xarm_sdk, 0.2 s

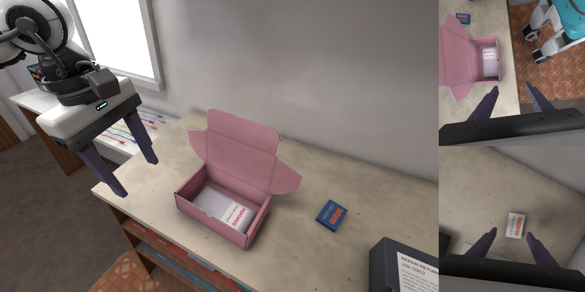R 498 -618 87, 0 -1 -100, 0 -100 1, 84. L 382 238 224, 5 -17 -98, -96 25 -9, 75. Base. Camera 153 20 525, 74 18 -65, 23 -97 0
right.set_servo_cartesian([497.5, -618.3, 87.1, 179.4, 0.0, 0.1])
right.set_gripper_position(555)
left.set_servo_cartesian([381.8, 238.3, 224.1, -174.9, -8.6, -105.3])
left.set_gripper_position(496)
base.move(0.0, 0.0, 0.0)

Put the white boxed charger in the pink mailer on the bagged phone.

right.set_servo_cartesian([499.0, -620.6, 79.8, 179.4, 0.1, 0.1])
left.set_servo_cartesian([381.8, 238.4, 224.2, -174.9, -8.6, -105.3])
